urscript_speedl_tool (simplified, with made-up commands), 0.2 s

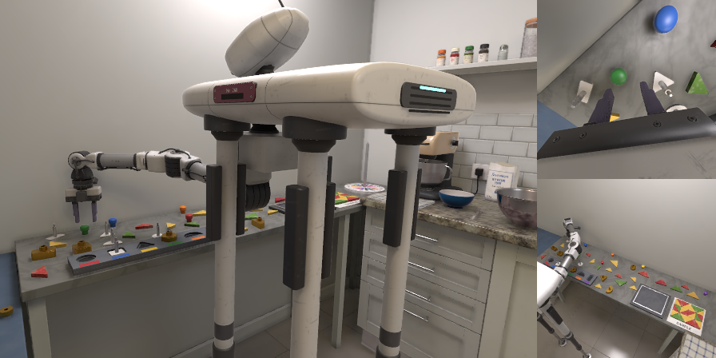R -681 395 1183, 1 100 -1, 96 0 29, 47. Base. Camera 1320, 0 19 98, 100 -2 0

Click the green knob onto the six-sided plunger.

speedl(in_tool([0.051, -0.031, 0.034, 0.03, -0.02, -0.07]), a=5)
rq_move(147)
set_base([0.000, 0.000, 0.00])
